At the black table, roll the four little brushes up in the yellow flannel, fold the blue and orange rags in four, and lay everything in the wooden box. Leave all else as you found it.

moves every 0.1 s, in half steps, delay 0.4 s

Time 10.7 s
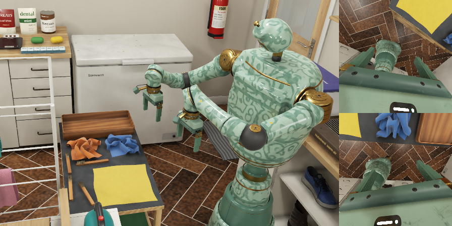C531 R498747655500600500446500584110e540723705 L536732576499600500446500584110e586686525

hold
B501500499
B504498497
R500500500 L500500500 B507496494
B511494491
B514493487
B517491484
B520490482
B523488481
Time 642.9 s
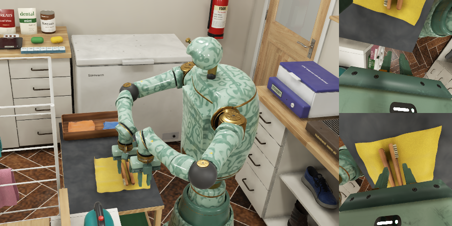C531 R473778583501600500403501474053e470719655 L495763545500600500596500527022e542702490

R502500521500502500500
R502500518
hold
hold
hold
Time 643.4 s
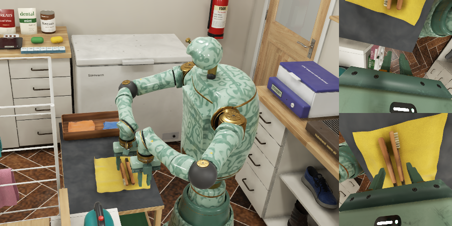C531 R473778590501600500403500474058e468719662 L495763545500600500596500527022e542702490

R500504500500500500496
R502510501
R502514501e506518499
R503518500
R504520501
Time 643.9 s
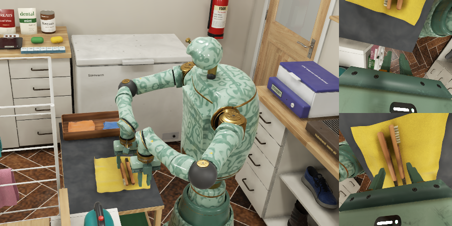C531 R473778592501600500403500475058e468718664 L495763545500600500596500528022e542702490

R503520502
R502520501
R502518501
R503514500
R502510501
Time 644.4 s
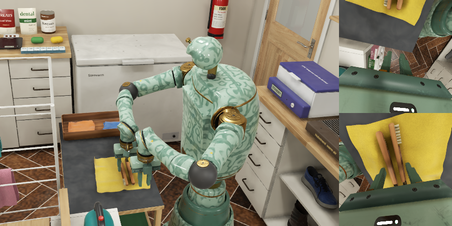C531 R474783592501600500403501475054e469722664 L495763545500600500596500527022e542702490

hold
hold
hold
R500500500500500500497
hold
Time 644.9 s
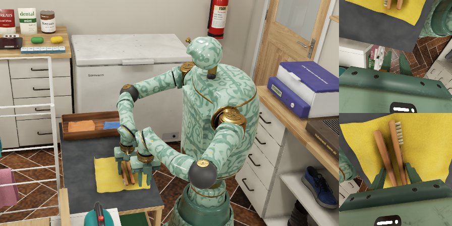C531 R474787592501600500403501475054e470725664 L495763545500600500596500527022e542702490

R500498500500500500497
hold
R503498500500500500497
R503500500
R500500500500500500497
hold
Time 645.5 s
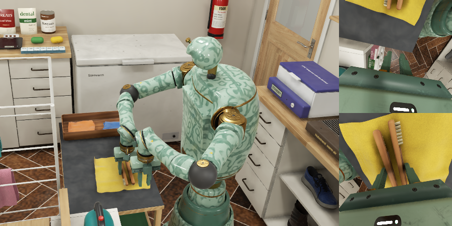C531 R474787592501600500403501475049e470725664 L495763545500600500596500527022e542702490

R502498501500500500497
hold
R500500500502500501497
R500500500
R502498501500500500497
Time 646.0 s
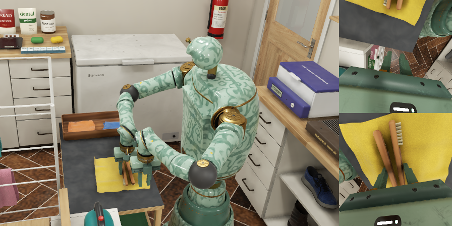C531 R474787592501600500403501475040e470725664 L495763545500600500596500527022e542702490

R502498501
R500500500500500500497
R500500500
R502500501500500500497
hold
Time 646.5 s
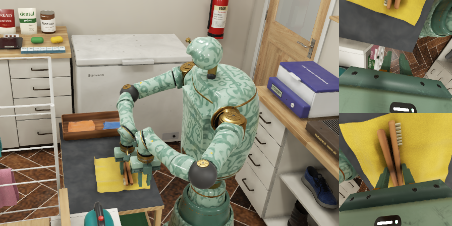C531 R474787592501600500403501475034e470725663 L495763545500600500596500527022e542702490

hold
hold
hold
hold
hold
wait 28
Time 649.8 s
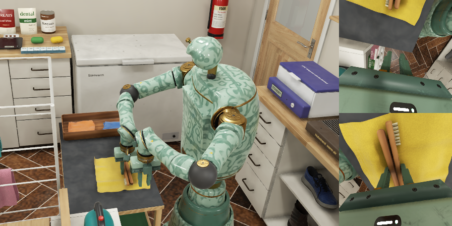C531 R474787592501600500403501475030e470725663 L495763545500600500596500527022e542702490

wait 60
R500498500500500500496
hold
hold
hold
hold
R500496500
R497494500
hold
R494498501
R493498500
R490498500
R488498499
R484500498
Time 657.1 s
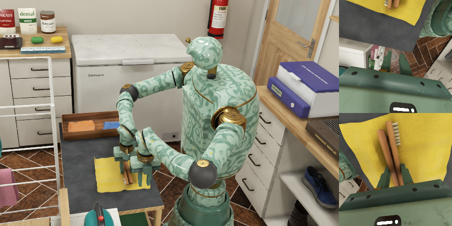C531 R473787592501600500403501475029e470725663 L495763545500600500596500527022e542702490

R483500500500502500500
R483498500
R480498500
R481498499
R483500500
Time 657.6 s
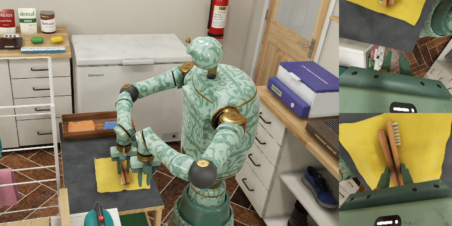C531 R470787592501600500403501475029e470724663 L495763545500600500596500527022e542702490

R486498500
R486498500499502502500
R488498499
R492500501
R494500501
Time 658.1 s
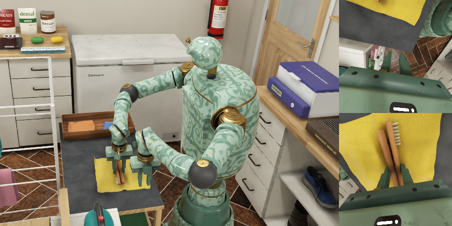C531 R464787592501600500403501476029e470724663 L495763545500600500596500527022e542702490

R497502500
R498502499
R500502500
hold
hold
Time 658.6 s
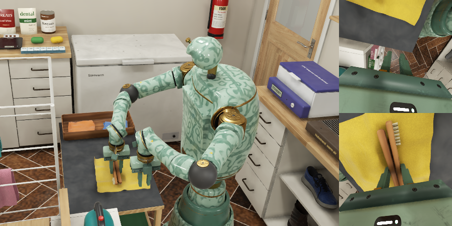C531 R462787592500600500403500477029e470724663 L495763545500600500596500527022e542702490

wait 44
R500500500500500500510
R500500500500500500509
hold
hold
hold
hold
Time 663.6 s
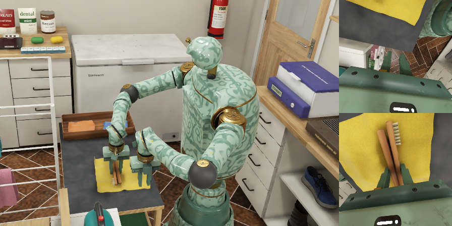C531 R462787592500600500403500477031e470725663 L495763545500600500596500527022e542702490

R502498501
R502492501
R500488500
R500480500
R500474503
R500470503
R500470503
R499476502
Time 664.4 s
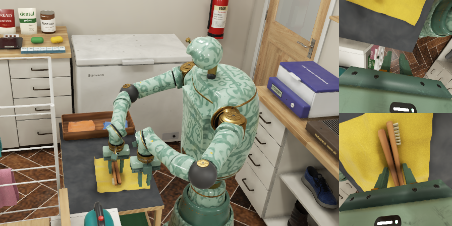C531 R462786592500600500403500477038e470724663 L495763545500600500596500527022e542702490

R500482500
R502490501
R502496501
hold
hold
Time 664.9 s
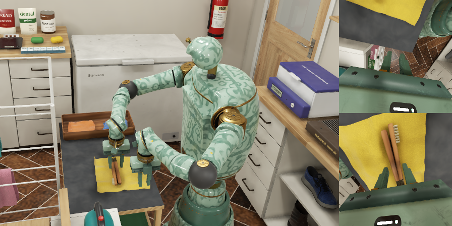C531 R462779592500600500403500477038e468720664 L495763545500600500596500527022e542702490

R494498505500500500486 L489502502498500499503
R485496514 L475504504
R481494520500502500500 L464506509500500500500
R478494524 L459508510
R475494524 L457508509
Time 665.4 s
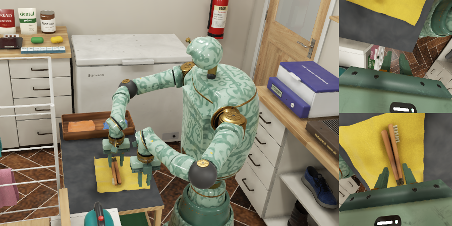C531 R462778592500600500403500477038e468719664 L494763545500600500596500528023e542702490

R473494525 L454508509
R471494526500502500500 L450508511500502500500
R471494526 L449510513
R473496525 L454510514
R475496521500502500500 L456510513
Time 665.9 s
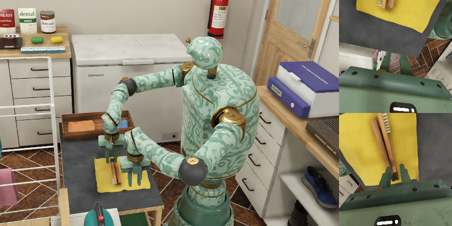C531 R456777598500600500403500478024e467718668 L484765547500600500596500527025e534703495

R476498520 L456512513500502503500
R474500519502502501500 L454514516
R474502519502502501500 L453516518
R473502517500502500500 L452518520499502502500
R474504516500502500500 L451518521499504502500
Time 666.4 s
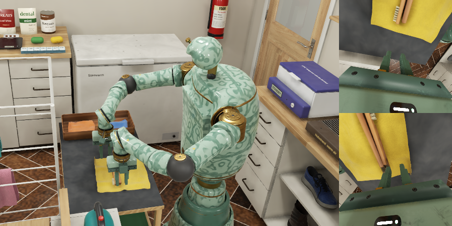C531 R448776604501600500402501479024e466717673 L471768550501600500596499526025e525705502

R476506517500504500500 L453518521
R478506514 L457518519502502501500
R482506512 L463518518
R487506508 L472518515499502502500
R491506506 L480518510
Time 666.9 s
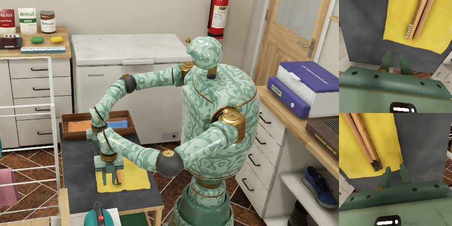C531 R441776609501600500402501481024e466717676 L458773555501600500597499524025e516709511

R496506502500502500500 L487516508
R500506500 L491516506
R500508500 L493516503
R499508502 L495516504
R499508502 L497514505
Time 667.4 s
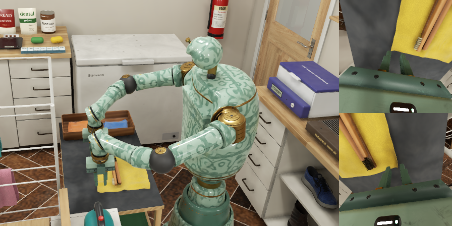C531 R437778611501600500402501482024e467719676 L449778559501600500597499523025e510713520

R502508501 L498514503
R503508500 L499510502
R501506498 L499508502
R500502500
hold
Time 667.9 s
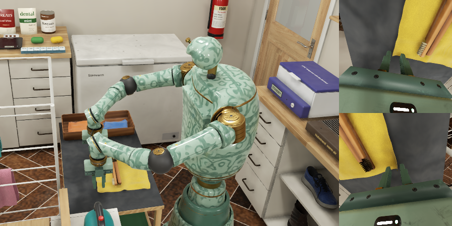C531 R436781611501600500401501483024e467720676 L448783560500600500597500523025e509716523

hold
hold
R499504502500498500500 L500502500
R496508502 L501506498
R496508502500498500500 L503508500
R496508502 L501506498
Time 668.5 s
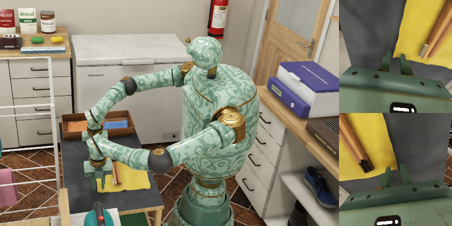C531 R436782611501600500401501483024e467721676 L447784560500600500597500523025e508717524

R498510503 L500506500
R499510502 L500506500
R500510500500498500500 L502506501
R500510500 L502504501
R500510500 L502504501
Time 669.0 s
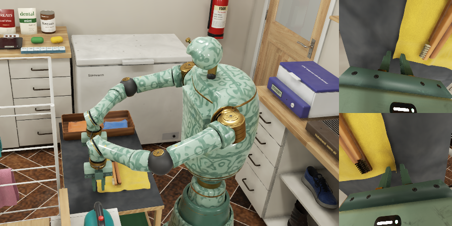C531 R435784612501600500402501482024e468722675 L447786560500600500597500523025e509718524

R502508501 L502504501
R502506501 L502504501
R500504500
R500502500
L500502500
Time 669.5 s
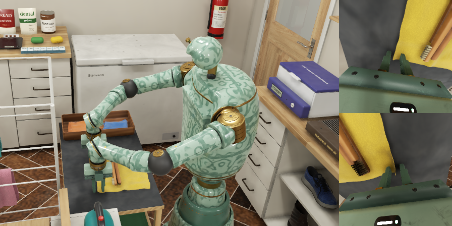C531 R435787612501600500402501481024e468723675 L447788560500600500597500523025e509719525

hold
hold
R500500500499500502497 L503502500502500494497
L503502500504500491500
R502500501500500500497 L502502501503500492497
L503502500
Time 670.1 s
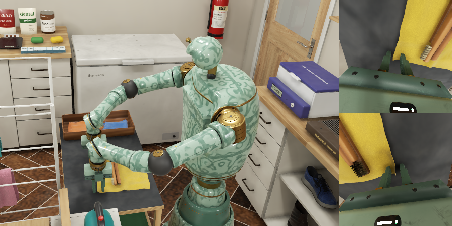C531 R435788612501600500402501481024e468724675 L447788560500600500597500523025e509719525

R503500500501500498497 L504502501500500497497
R504500501 L506502502
R504500501501500498497 L508502503501500498497
R506500502501500496500 L508502503
R506500502500500497497 L509502501501500498497
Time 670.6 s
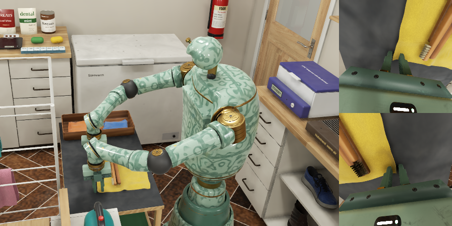C531 R435788612501600500402501481016e468724675 L448788560505600502597494523016e508719527

R506500502501500498500 L509502501
R506500502501500498497 L509502501501500498497
hold
R504500501500500500497 L504502501500500497497
L504502501
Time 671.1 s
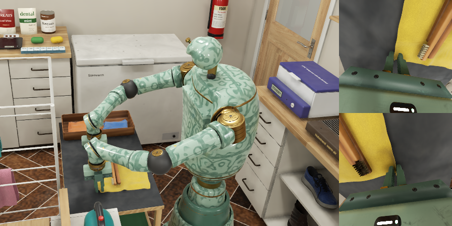C531 R436788612503600500402503481008e468724675 L449788560506600502597494523012e508719526

L504502501500498500497
R502500501500500500507
L503500500500500500500
L503500500500500500507
L503502500500500500500
